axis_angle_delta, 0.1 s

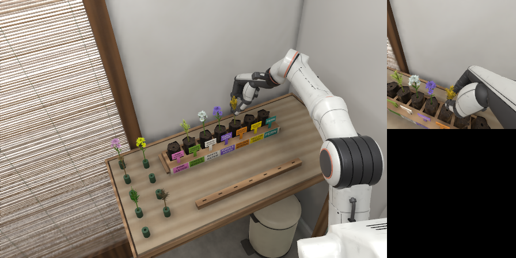R 736 -32 162, -3 41 -91, 100 8 1, 0, tips 21 56 176, 23 75 178, 9 64 89, -14 60 79, -31 59 72. Base. Camera -80 356 918, 70 -19 -68, -33 -94 -8

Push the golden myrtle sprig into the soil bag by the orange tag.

position: 0.0 0.0 -0.5; gripper: 0.0; thumb: 0.0 0.7 -0.2; index: 0.1 -0.7 -0.2; middle: 0.0 -0.1 0.0; ring: 0.0 0.0 0.0; little: 0.1 0.0 0.0
base: 0.0 0.0 0.0
